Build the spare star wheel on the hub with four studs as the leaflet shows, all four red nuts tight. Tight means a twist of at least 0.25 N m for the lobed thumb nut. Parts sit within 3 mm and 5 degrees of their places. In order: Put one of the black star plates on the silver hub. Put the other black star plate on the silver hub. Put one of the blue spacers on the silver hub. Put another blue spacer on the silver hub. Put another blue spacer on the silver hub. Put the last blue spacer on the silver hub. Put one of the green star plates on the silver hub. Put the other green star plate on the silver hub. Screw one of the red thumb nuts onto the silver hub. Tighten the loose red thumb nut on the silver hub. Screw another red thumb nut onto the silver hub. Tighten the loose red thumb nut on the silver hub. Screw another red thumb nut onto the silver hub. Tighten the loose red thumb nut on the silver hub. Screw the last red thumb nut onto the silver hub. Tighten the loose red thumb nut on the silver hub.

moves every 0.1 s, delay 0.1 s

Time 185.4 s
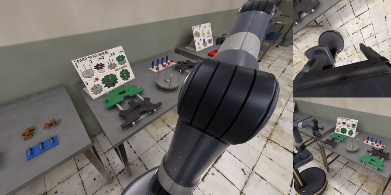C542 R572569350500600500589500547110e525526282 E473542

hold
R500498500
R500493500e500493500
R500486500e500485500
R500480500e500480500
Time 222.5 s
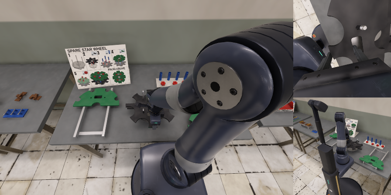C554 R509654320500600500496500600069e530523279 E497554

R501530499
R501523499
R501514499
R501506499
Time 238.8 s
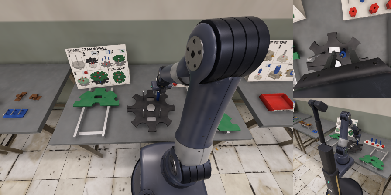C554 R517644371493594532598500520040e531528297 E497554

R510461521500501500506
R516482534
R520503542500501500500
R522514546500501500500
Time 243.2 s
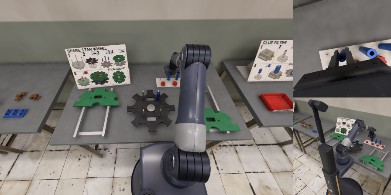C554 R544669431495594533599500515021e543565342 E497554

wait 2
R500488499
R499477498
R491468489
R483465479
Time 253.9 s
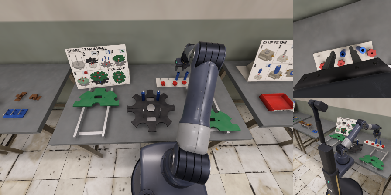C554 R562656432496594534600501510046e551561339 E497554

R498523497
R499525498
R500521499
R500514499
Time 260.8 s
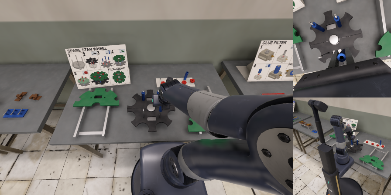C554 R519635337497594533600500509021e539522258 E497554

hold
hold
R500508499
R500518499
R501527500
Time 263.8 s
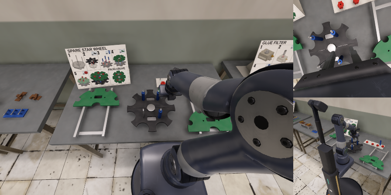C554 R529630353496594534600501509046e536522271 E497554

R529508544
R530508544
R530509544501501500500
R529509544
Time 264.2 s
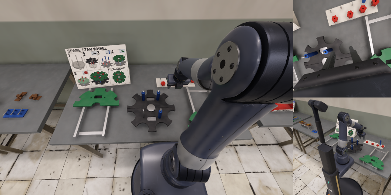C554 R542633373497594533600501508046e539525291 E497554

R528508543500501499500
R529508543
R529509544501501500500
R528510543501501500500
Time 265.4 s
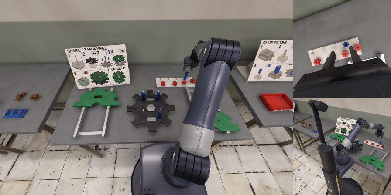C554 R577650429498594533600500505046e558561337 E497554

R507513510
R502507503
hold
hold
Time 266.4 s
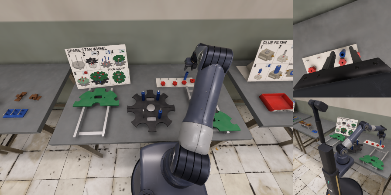C554 R580655433498594534600500504046e559565339 E497554

hold
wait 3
R498508498
R497518497
R497524497
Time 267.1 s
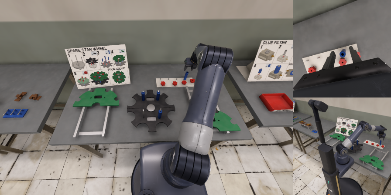C554 R580656433498594534600500504046e559565340 E497554

R499524498
R500520499
R500515499
R500507499
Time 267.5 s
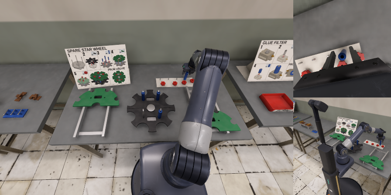C554 R579667432498594534600500505046e560570342 E497554

R500501499
hold
R500499499500500500460
R500499499500500500460
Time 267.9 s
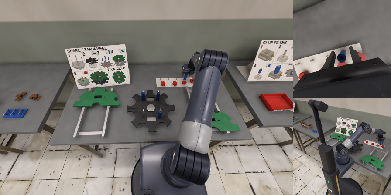C554 R579669432498594534600500504045e560570342 E497554

R500499499500500500460
hold
hold
hold
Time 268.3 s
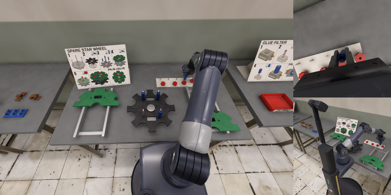C554 R579669432498594534600500504021e560570342 E497554

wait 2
R500488499
R498477498
R492466491
R484461482
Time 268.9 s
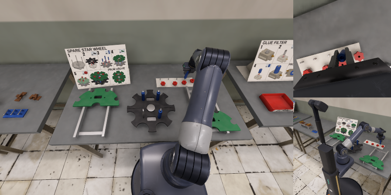C554 R577660431498594534600500504021e558564339 E497554

R476462473
R471468467
R469474463
R467476462
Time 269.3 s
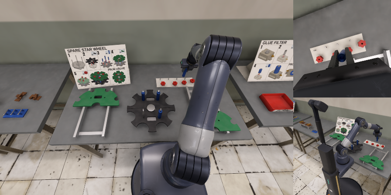C554 R566646417498594535600500504021e551547326 E497554

R466479462499500500500
R465480460
R466482460
R465483460
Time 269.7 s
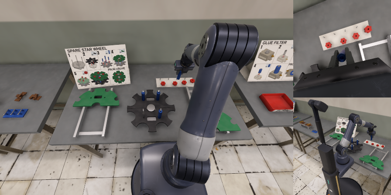C554 R551637400499594534600500504021e543534311 E497554

R464484460
R464484460
R465485460
R465486459
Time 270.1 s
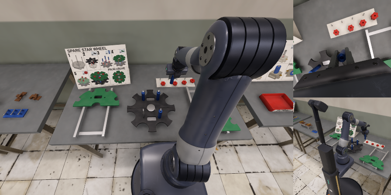C554 R537631385499594534600500504021e538528298 E497554

R465486460
R464486460
R464487460
R465488460
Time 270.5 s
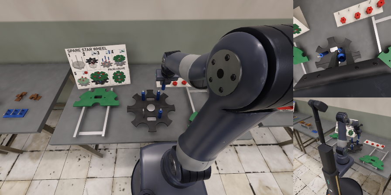C554 R522625367499594534600500504021e535523280 E497554

R464488459
R464490460
R464492460
R466496462
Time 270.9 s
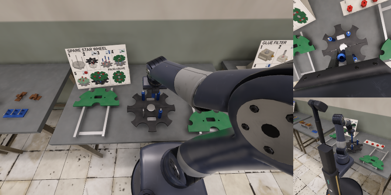C554 R506621349499594534600500504021e537522265 E497554

R470502467
R477507475
R487508486
R495506495
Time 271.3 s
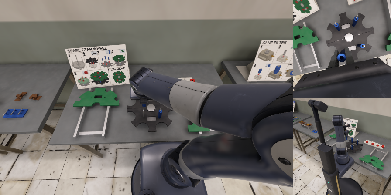C554 R494622336499594534600500504021e541522261 E497554

hold
hold
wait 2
R501500501
R501501501
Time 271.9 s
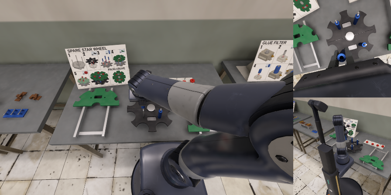C554 R494623335498594534600500504021e540522261 E497554

R501501501
hold
R501499500
hold
hold
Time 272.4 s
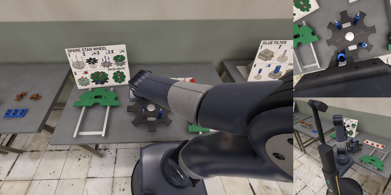C554 R494624336499594534600500504021e540522262 E497554

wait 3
R501506500
R501513500
R501513500
R501511500
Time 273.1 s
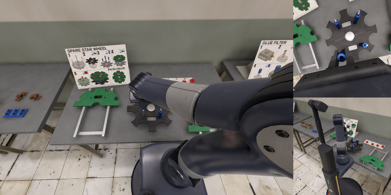C554 R494627336499594534600500504021e539522263 E497554

R501509500
R500508500
R500508500
R501507500
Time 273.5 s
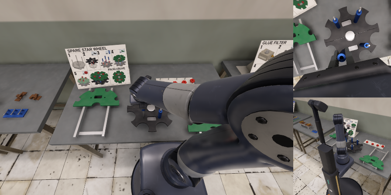C554 R494632336499594534600500504021e536522267 E497554

R501507499
R501507499
R501505500
hold
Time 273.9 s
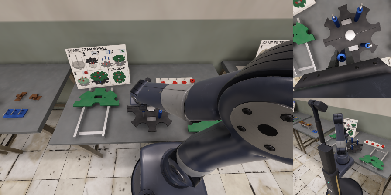C554 R494635336499594534600500504021e535522268 E497554

hold
hold
R500508500
R500518500
R500526500
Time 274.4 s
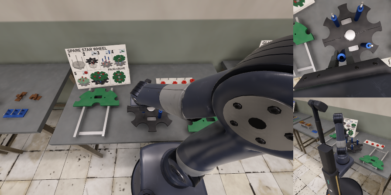C554 R494638336499594534600500504021e533522270 E497554

R501531499
R501531499
R501528499
R501520499
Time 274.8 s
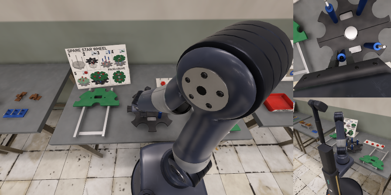C554 R494651336499594534600500504021e525524280 E497554

R501513500
R501506499
hold
hold
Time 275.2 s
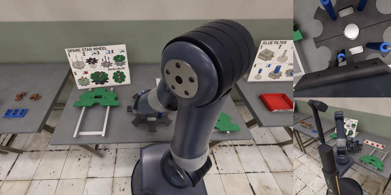C554 R494656336499594534600500504021e520526286 E497554

hold
R501500500500500500519
hold
hold
hold
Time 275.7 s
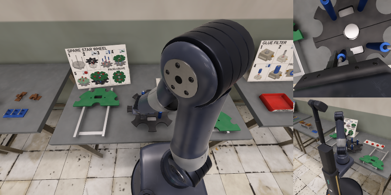C554 R494656336499594534600500504034e520526286 E497554

hold
hold
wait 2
R501489500
R501478500
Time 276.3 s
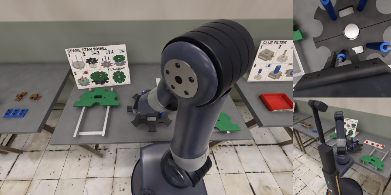C554 R494656336499594534600500504040e520526286 E497554

R500466500
R498456501499498499500
R488456505498493498500
R476465511497488496510
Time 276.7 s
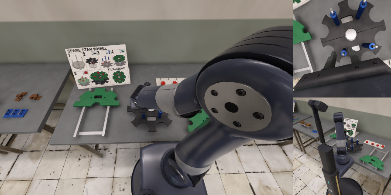C554 R492637337498594533600499509040e531522272 E497554

R463483516496482494500
R456502519495477493500
R454512520495476493500
R455516520495476493500
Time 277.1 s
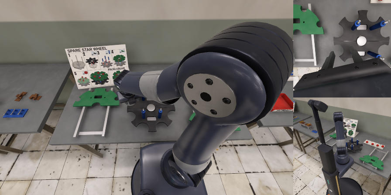C554 R474635344499597526591490540050e520525283 E497554

R455517519495476494500
R455517518495476495500
R456517519495476496500
R456517519495476497500
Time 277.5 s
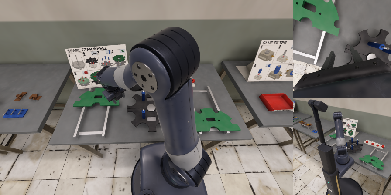C554 R453643352500598517569487571050e503534297 E497554

R455517519495475497500
R456516518495476497500
R455517519494475498500
R456517519495475498500
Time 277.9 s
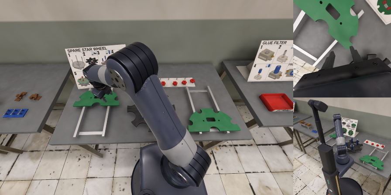C554 R435649359500600510542491590050e492545306 E497554

R457517518495476499500
R457518517495477500500
R465518515496481500500
R475517511498486500500
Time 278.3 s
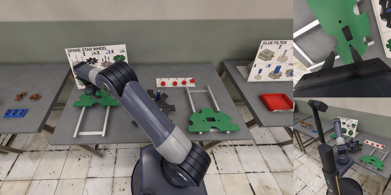C554 R416658367501600501507499600050e478564315 E497554

R487511505499493501500
R495506501500497501500
hold
hold
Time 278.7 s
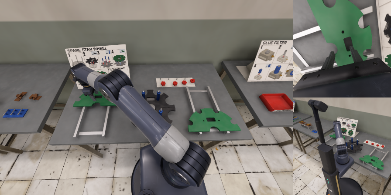C554 R411662369501600500496500600050e473576319 E497554

hold
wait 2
R501498499
hold
hold
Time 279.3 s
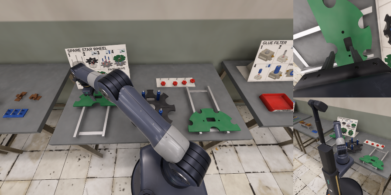C554 R411662369500600500497500600050e473576319 E497554

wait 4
R501506498
R500513497
R500518496
R501519497500499500500
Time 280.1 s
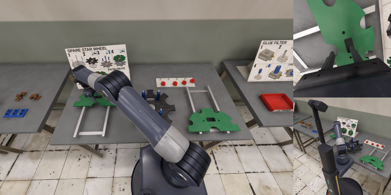C554 R411667368500600500497500600050e472578319 E497554

R501516498
R501512499
R501506499
hold
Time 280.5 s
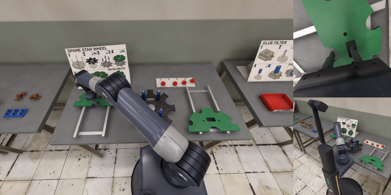C554 R411673368501600500496500600050e471581320 E497554

hold
R501499500500500500460
R501499500500500500460
R501499499500500500460
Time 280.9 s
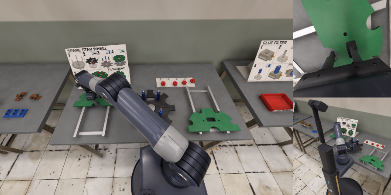C554 R411673368501600500496500600040e471581320 E497554

R501498499500500500460
hold
hold
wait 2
R501488499
